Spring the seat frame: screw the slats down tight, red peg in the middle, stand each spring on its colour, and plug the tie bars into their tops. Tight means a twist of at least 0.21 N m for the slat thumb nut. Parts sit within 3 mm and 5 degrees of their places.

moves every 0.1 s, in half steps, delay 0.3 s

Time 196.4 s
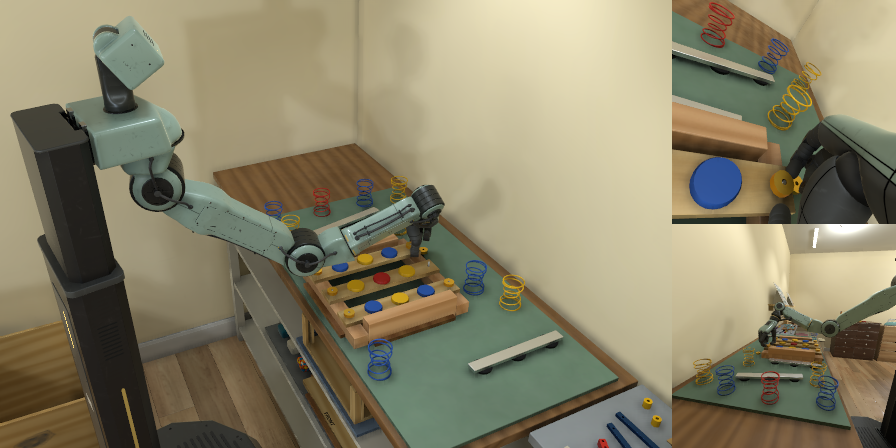C532 R559763643499600500508500600017t522531629i523582631m508552590r487548580e482729592

R452500487
R484500469
R531500471
R559502487
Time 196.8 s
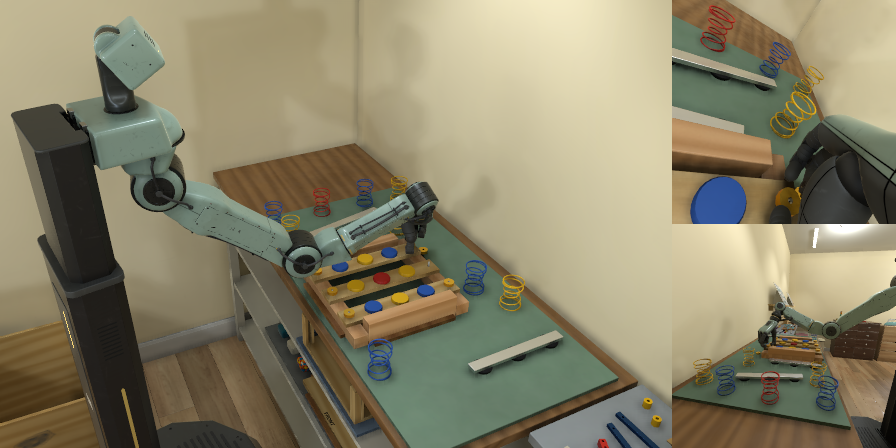C532 R551763645500600500508500600017t522531629i523581631m508552590r487548580e476735593

R549502510
R516500531
R470498530
R441498513
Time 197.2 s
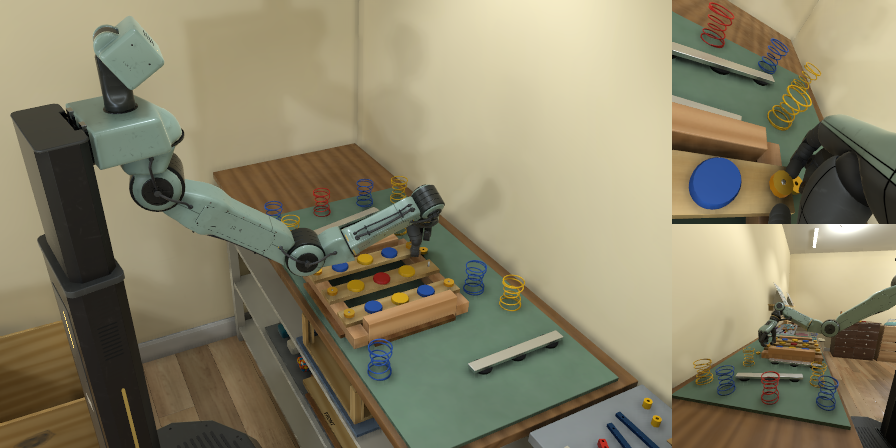C532 R559763643499600500508500600017t522531629i523582631m508552590r487548580e482729592

R450502488
R482502471
R531500471
R559502487
